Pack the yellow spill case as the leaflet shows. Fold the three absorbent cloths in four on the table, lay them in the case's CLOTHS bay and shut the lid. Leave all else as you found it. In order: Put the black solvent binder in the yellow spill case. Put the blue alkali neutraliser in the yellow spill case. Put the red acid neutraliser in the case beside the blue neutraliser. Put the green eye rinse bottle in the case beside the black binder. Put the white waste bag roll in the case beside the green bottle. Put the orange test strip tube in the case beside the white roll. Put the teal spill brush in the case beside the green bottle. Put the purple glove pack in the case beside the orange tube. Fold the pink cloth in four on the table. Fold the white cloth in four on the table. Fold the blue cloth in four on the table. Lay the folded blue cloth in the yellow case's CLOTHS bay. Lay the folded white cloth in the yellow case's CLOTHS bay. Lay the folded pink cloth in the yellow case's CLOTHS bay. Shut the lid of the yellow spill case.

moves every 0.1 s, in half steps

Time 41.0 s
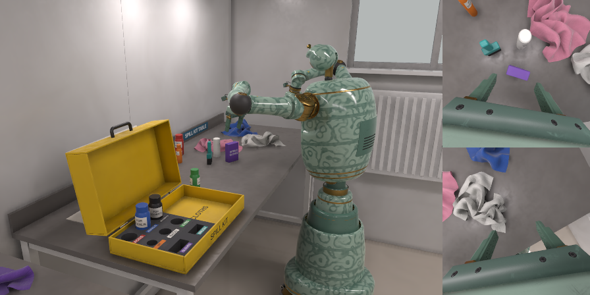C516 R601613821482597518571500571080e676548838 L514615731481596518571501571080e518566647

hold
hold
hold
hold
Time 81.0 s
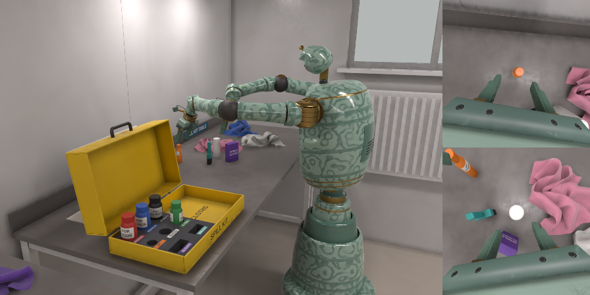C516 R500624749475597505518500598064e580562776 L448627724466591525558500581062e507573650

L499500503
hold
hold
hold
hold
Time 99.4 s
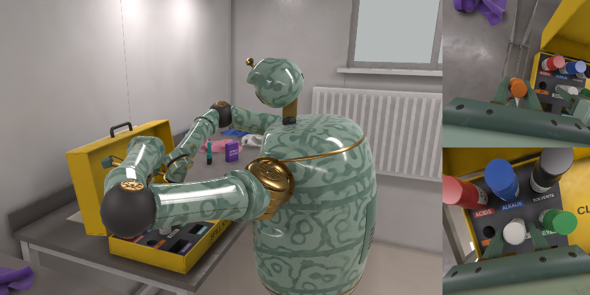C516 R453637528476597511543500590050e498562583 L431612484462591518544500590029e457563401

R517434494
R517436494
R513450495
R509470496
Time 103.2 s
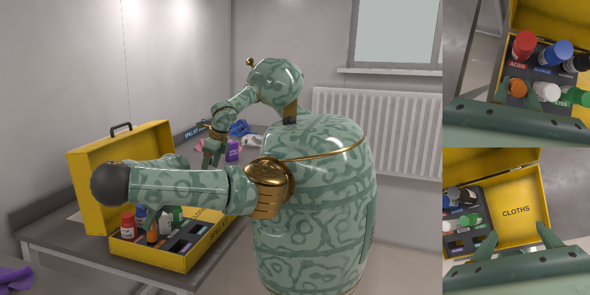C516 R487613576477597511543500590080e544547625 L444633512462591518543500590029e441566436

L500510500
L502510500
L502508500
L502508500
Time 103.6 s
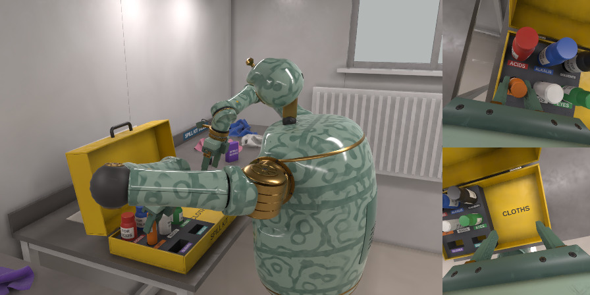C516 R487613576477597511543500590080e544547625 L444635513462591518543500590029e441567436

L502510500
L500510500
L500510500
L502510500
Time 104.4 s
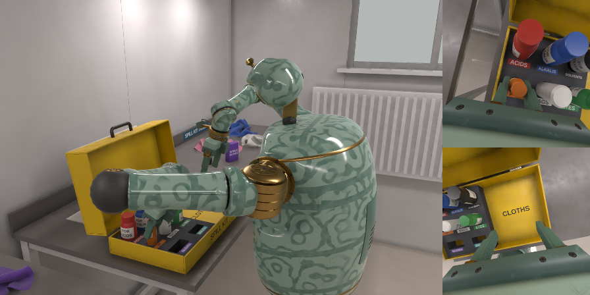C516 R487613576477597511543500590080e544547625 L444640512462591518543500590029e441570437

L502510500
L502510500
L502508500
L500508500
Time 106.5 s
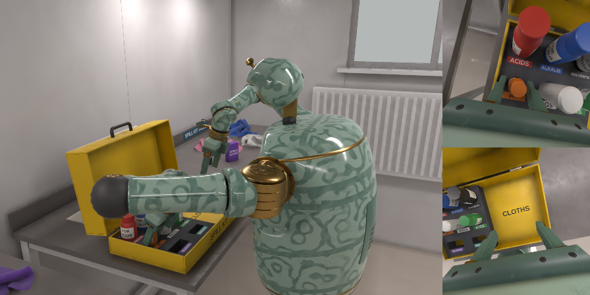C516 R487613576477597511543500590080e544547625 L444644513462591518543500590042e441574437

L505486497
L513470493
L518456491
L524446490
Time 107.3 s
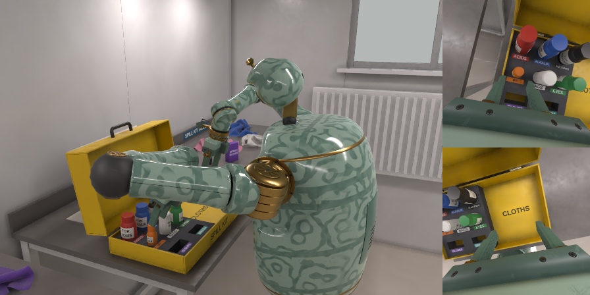C516 R487613576477597511543500590080e544547625 L450625507463591517542500591047e443560433

L480452470495490487500
L469456465494486485500
L469462466494488485500
L472468472495490487503
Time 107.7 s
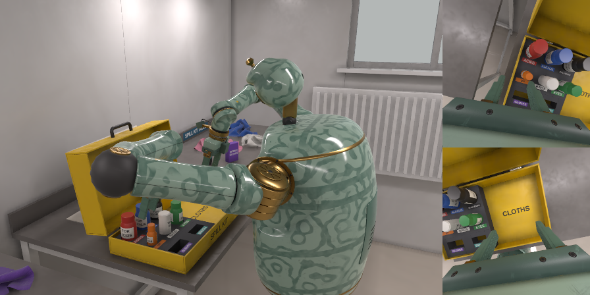C516 R487613576477597511543500590080e544547625 L444616500472595511534499594050e447556424

L478476479496492491500
L486482485497494495500
hold
hold
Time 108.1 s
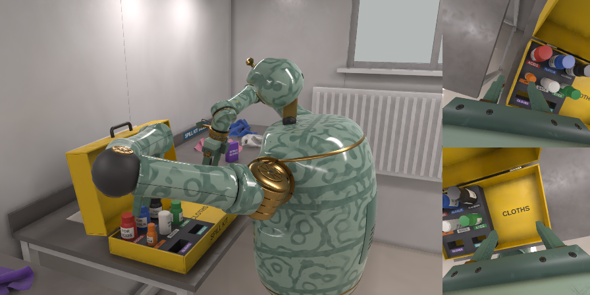C516 R487613576477597511543500590080e544547625 L441613498475597508530500595050e448554421

hold
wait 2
B500496500
B500490500
B500482500
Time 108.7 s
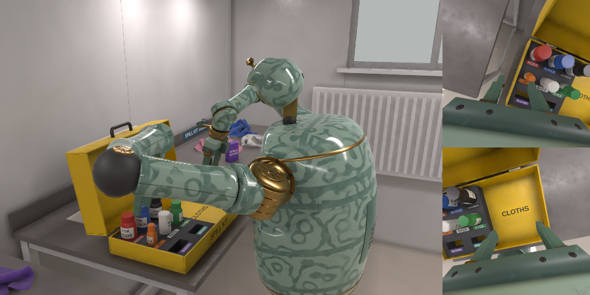C516 R487613577477597511543500590080e545547627 L442613499475597508530500595050e449554423

B501475500
B501468501
B500462501
B500455500
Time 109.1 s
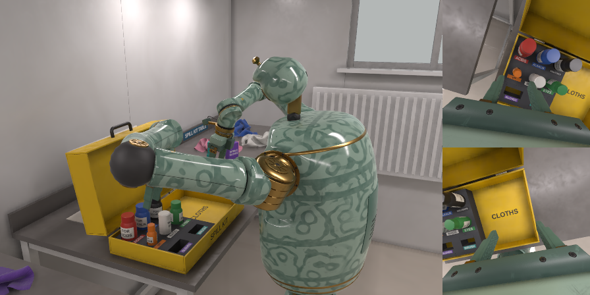C516 R493613590477597511543500590080e551547639 L447613511475597508530500595050e455554435

B501451500
B501447500
B501443501
B501439501
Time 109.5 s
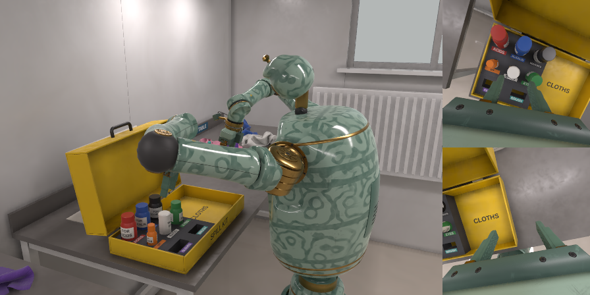C516 R502613610477597511543500590080e560547660 L457613532475597508530500595050e464554456

B501438500
B501438500
B501437501
B501438501
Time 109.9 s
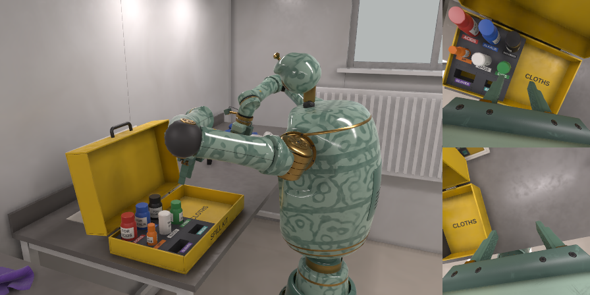C516 R513613635477597511543500590080e571547684 L468613557475597508530500595050e476554480

B501440500
B501443500
B501446501
B501452501
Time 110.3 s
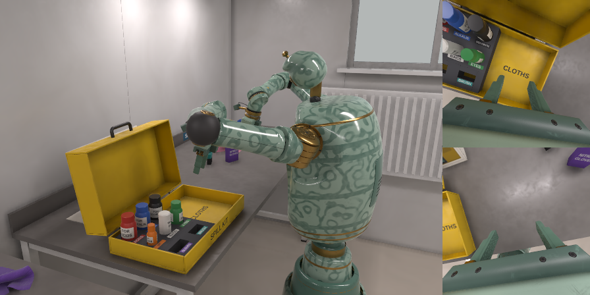C516 R524613658476597511542500591080e581547707 L479613579475596507530500595050e486554503

B501457500
B500463500
B500468500
B501475500
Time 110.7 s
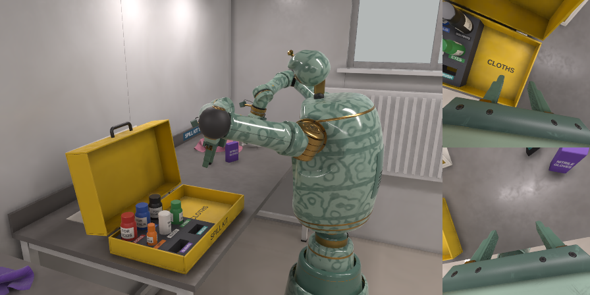C516 R531613673476597511542500591080e588547722 L486613594475596507530500595050e493554518

B501482500
B500491500
B500496500
B501491500
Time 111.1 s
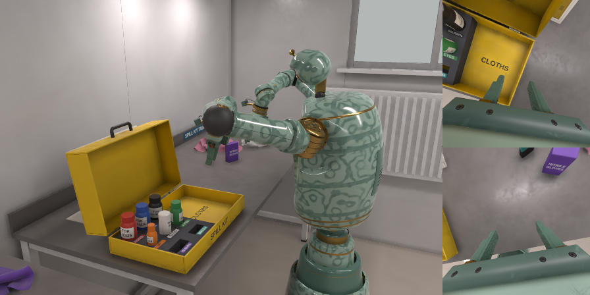C516 R533613677476597511542500591080e590547727 L488613599475596508530500595050e495554523

B503482500
B504472500
B506461500
L502498501 B507454501
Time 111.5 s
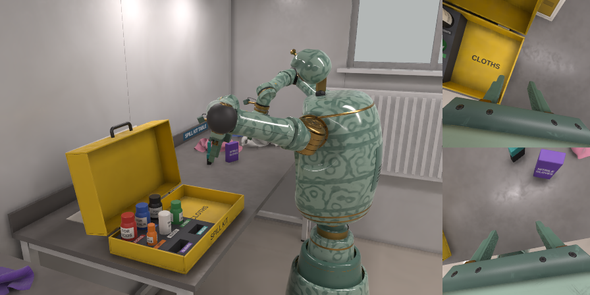C516 R536613689477597511542500591080e594547738 L491613610475596508530500595050e499554534

B508447501
B509441500
B510437500
B510435500
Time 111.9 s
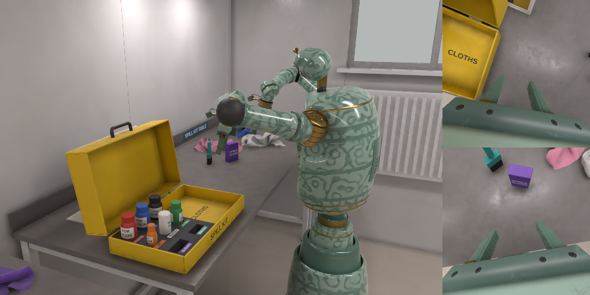C516 R543613712476597511542500591080e601547762 L498613634475596508530500596050e506554558

B510436500
B510438500
B509443500
B508448501
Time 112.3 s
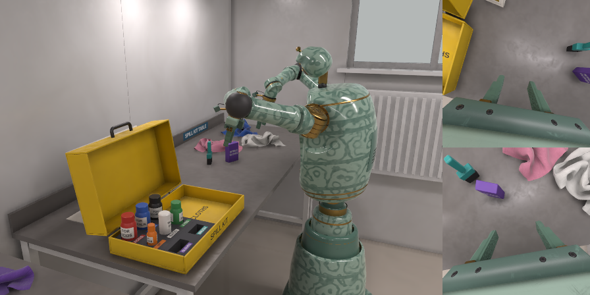C516 R551613739476597511542500591080e608547788 L506613660475596507530500596050e514554584

B507455500
B506463500
B504474500
B502483500
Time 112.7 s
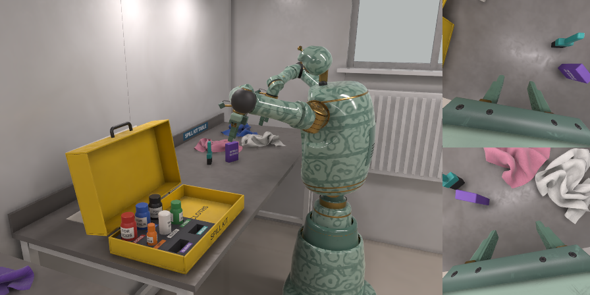C516 R556613755476597511542500591080e613547804 L511613676475597507529501596050e518554599

hold
hold
hold
hold
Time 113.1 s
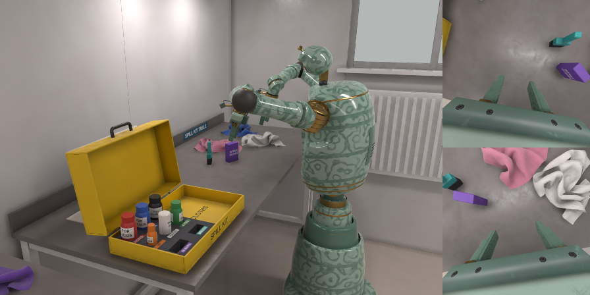C516 R556613756476597511542500591080e614547805 L511613677475596508529500596050e519554601

hold
R490502492500504500500
R475504479500510500504
R460506470500514498500
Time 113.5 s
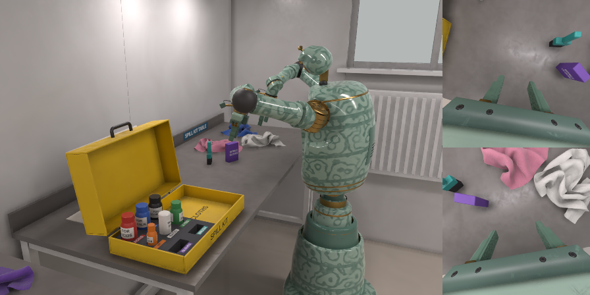C516 R554613754477597512545500589083e610546803 L511613677475596507529500596050e519554601

R451506466498518499504
R446508462498520499500
R443510460498520499500
R443510458498520499500
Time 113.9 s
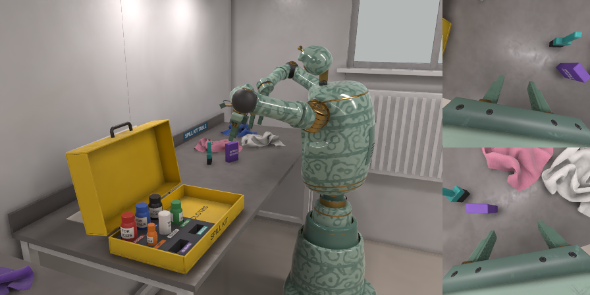C516 R542615746481597514558500582087e595546795 L511613677475596507529500596050e519554601

R442508456498522499506
R443508458498522500500
R441510461498522500500
R441510461498520499500
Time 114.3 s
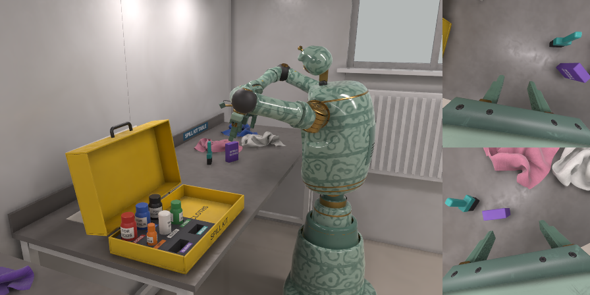C516 R529618737485598516571500571093e583549783 L511613677475596507529500596050e519554601

R444514462498520499500
R453522474
R464528486500504502503
R474526496
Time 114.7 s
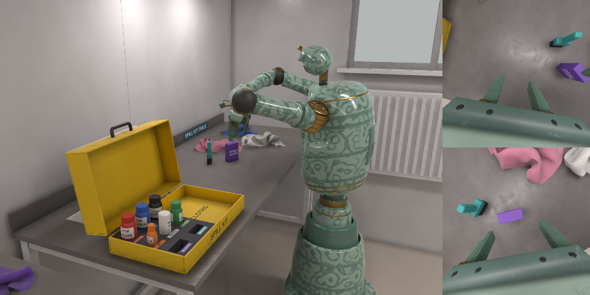C516 R519622731488598516577499564096e575553773 L511613677475596507529500596050e519554601

R481520498
R489510498
hold
hold
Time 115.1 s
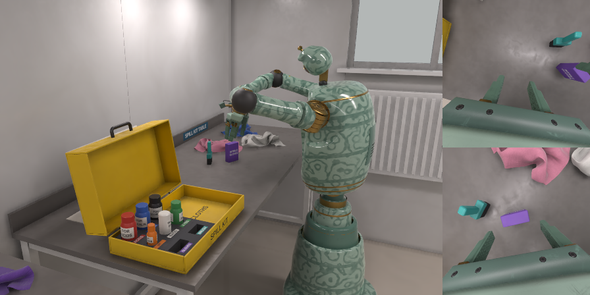C516 R516625731487598516577500564096e573555772 L511613677475596508530500596050e519554601

hold
hold
R499510502
R497524505498500500497
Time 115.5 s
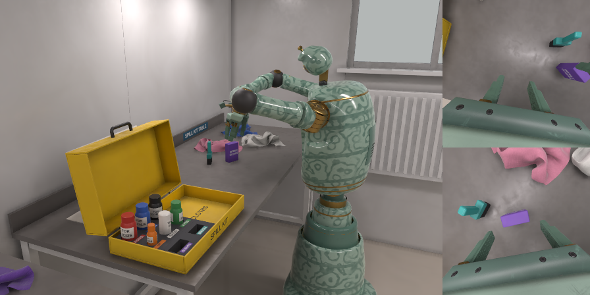C516 R516626731487598516577500564096e573556772 L511613677475596508529500596050e519554601

R493538506
R492546508500498500500
R492552510
R492552510500498500497
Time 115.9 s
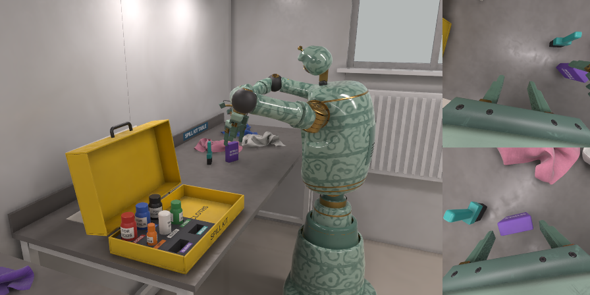C516 R514636733487598516576500565093e571562772 L511613677475597508529500596050e519554601

R492548508
R493540506
R495530505
R499520504
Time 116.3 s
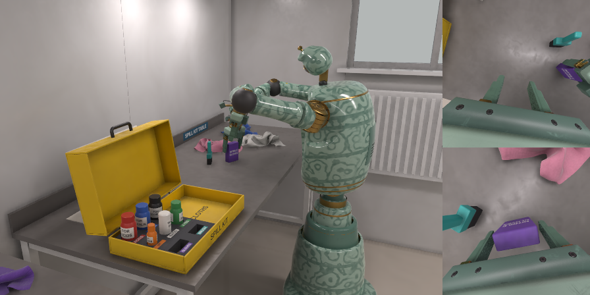C516 R512645735487598516576500565090e570568772 L511613677475596508529500596050e519554601

R500510502
hold
hold
hold
R500498500500498502466
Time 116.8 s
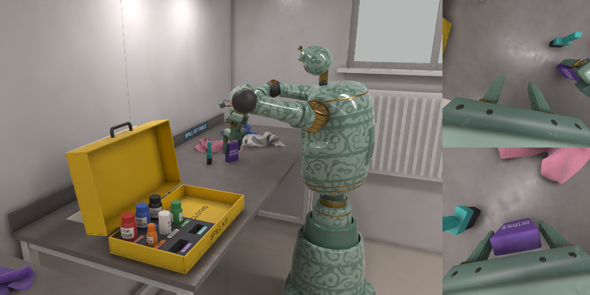C516 R512646735487598516576500565090e570568772 L511613677475596508530500596050e519554601

hold
R502500500500500500500
hold
hold
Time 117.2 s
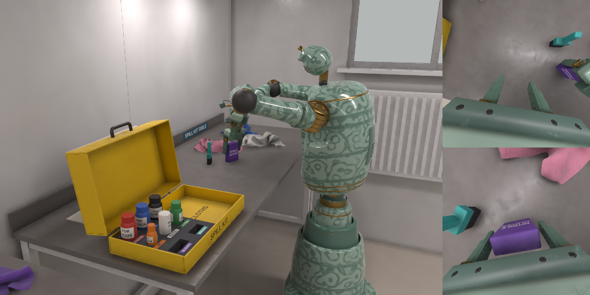C516 R512646735486598516576500565082e570568772 L511613677475596508530500596050e519554601

hold
R500498500
hold
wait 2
R506484501
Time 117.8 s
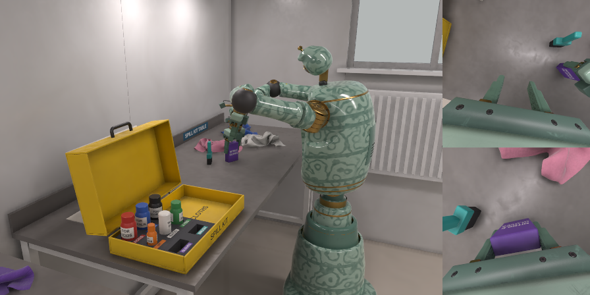C516 R512646735486598516576500565068e570568772 L511613677475596508530500596050e519554601

R511466502
R517452502 L500498502
R522444505 L498500509
R529448511500494500500 L490502525500498500500
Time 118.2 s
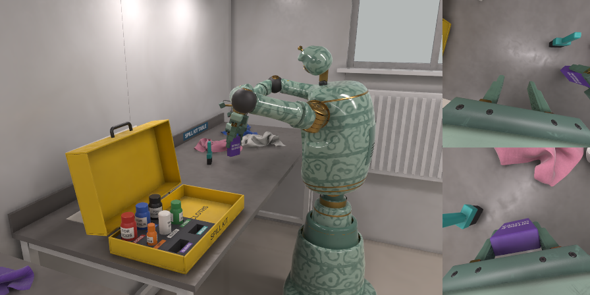C516 R515637735486598516576500565068e573562775 L511613678475597508529500596050e519554602

R538458520500488500500 L482502543500494498500
R543468527500484498500 L477504557500492498500
R546472528500482498500 L472504564500492498500
R548474528500482500500 L471504567500492498500
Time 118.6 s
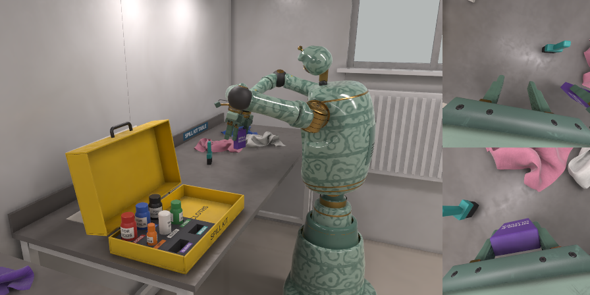C516 R524629741484598513568501574068e580555784 L506614689476597505525501597050e515553614

R550474527500482500500 L471504569501492498500
R550476529501482498500 L471504569502492500500
R548476530501482498500 L469504569502492500500
R548476530500482500500 L469504569500492498500
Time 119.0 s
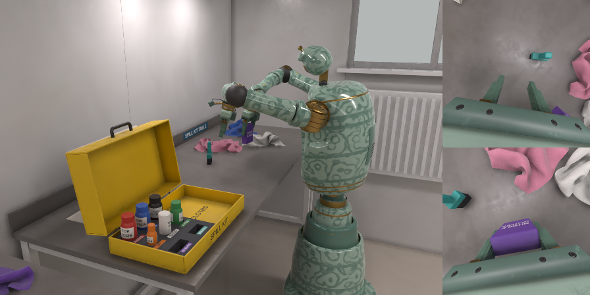C516 R534624747483598512557500582068e590551792 L499615704478597504518500598050e514554630

R548476530500482500500 L471504569500492498500
R548474530500482498500 L469504569502492500500
R545476526501482498500 L470506565502494500500
R531484517502488500500 L471514550502496500500
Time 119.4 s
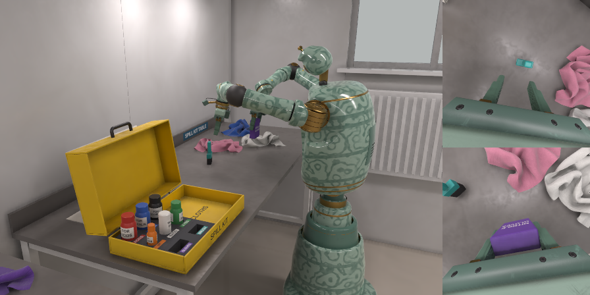C516 R544619753481598509545501589068e602548800 L492617719480598502513501599050e515557646

R516490508500494500500 L473520535
R507496502 L476522522
L483518514500500502500
R502498500 L491508506
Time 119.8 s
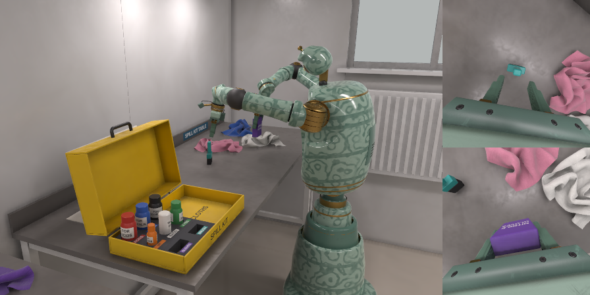C516 R547618754481598508543501591068e605548801 L487621725480598502512500599050e516562653

L498502500
hold
hold
L498510500
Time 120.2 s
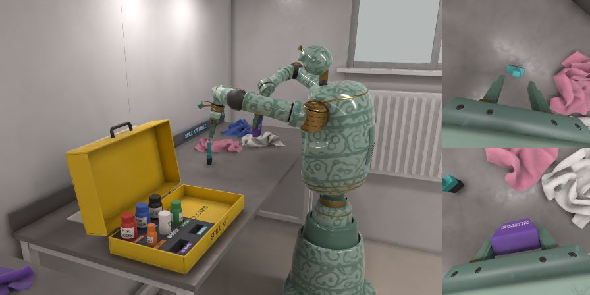C516 R547618754481598508543501590068e605548801 L487622725479598502512500599050e516562653

L496524501500498500497
L494538499
L492546500
L490552500
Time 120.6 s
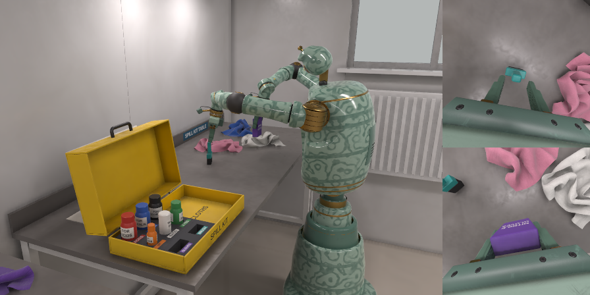C516 R547618754481598508543501590068e605548802 L485629725479598502511501599047e515567654

L490554500
L492548500502498501500
L492540500502498501497
L496530499
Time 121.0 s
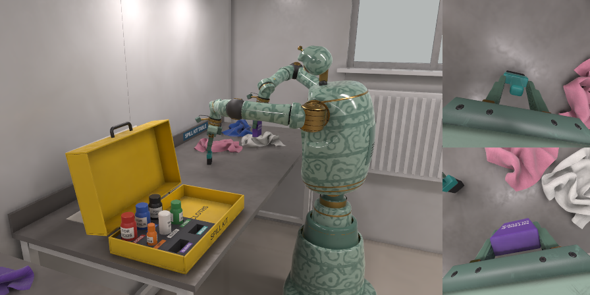C516 R547618754481598508543501590068e605548801 L483640725479598502510500600044e515573655

L498522500500500500500
L498510500
hold
hold
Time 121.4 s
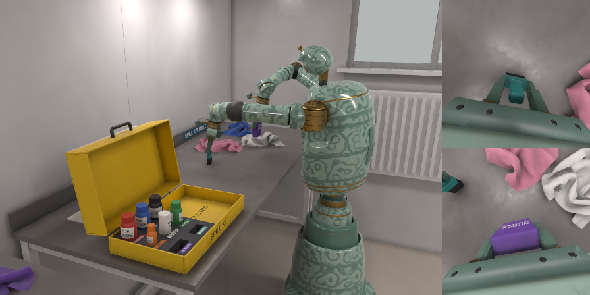C516 R547618754481598508543501590068e605548801 L483643726479598502510500600044e515575656

L501498498500500500464
hold
hold
hold
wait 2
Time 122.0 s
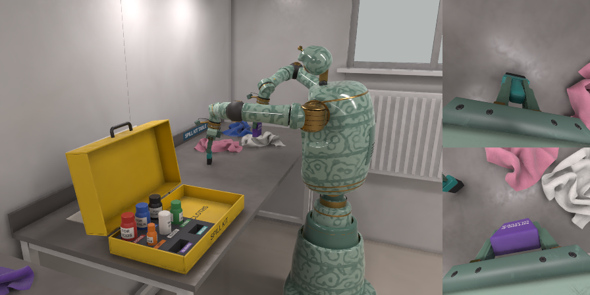C516 R547618754481598508543501590068e605548801 L483643725479598502510500600021e515575656

L504484499
L507466496
L510452491
L518446488
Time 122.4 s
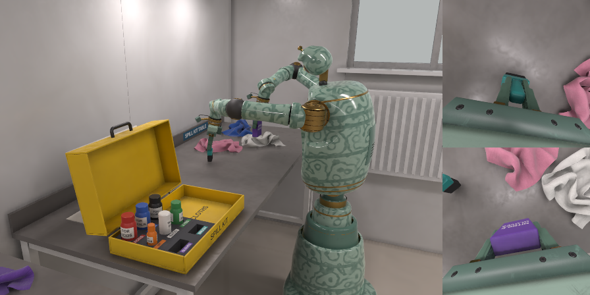C516 R547618754481598508543501590068e605548801 L484637724479598502510500600021e515571654

L526448479500504500500
L538458470500510500500
L546470462500514498500
L553476456498514499500
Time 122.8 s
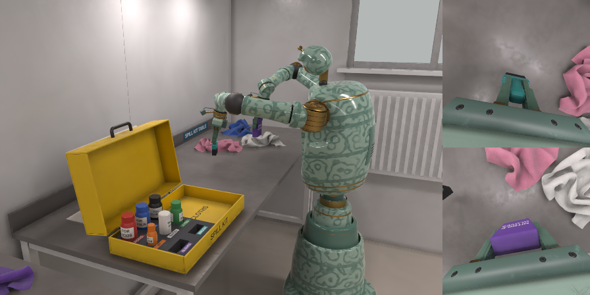C516 R547618754481598508543501590068e605548802 L491628719479598504516499599021e513564645

L555478454498516499500
L555480454498516499500
L555480454500516498500
L555480454500514500500
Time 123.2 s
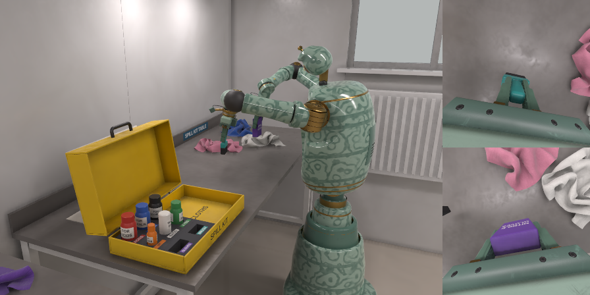C516 R547618754481598508543501590068e605548802 L503624709479598506528500596021e512560633

L557480454500514500500
L555480456498516499500
L548484462498514499500
L542486467498512499500
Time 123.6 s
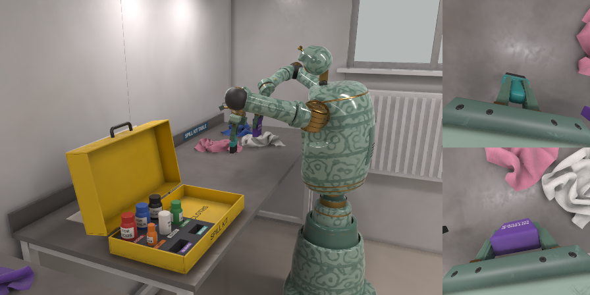C516 R547618754481598508543501590068e605548802 L514619699480598508538500593021e513556624

L533488474500508498500
L522492480500506500500
L512496489
L505498497
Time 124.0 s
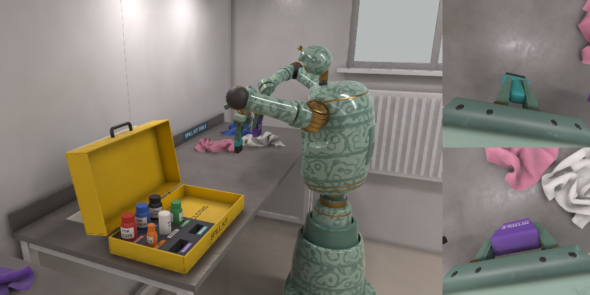C516 R547618754481598508543501590068e605548802 L519618695480598509542500591021e514554620

hold
hold
hold
B499503500
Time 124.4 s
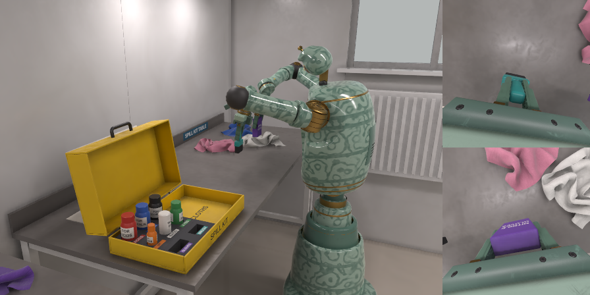C516 R547618754481598508543501590068e605548801 L519618695481598509542500591021e514554620

B498510500
B496518499
B495525499
B494532499
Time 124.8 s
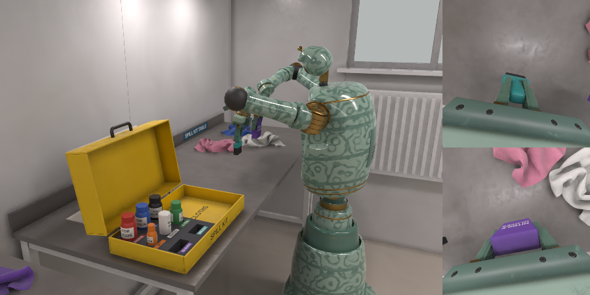C516 R545618745481598508543501590068e603548794 L517618687481598509542500591021e512554613

B492538499
B490543498
B490547498
B489551499
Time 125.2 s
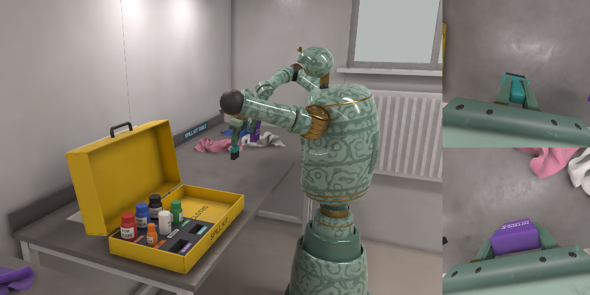C516 R541618727481598508543501590068e599548777 L513618668481598509543500590021e508554596

B489553499
B489554498
B489555498
B488554498
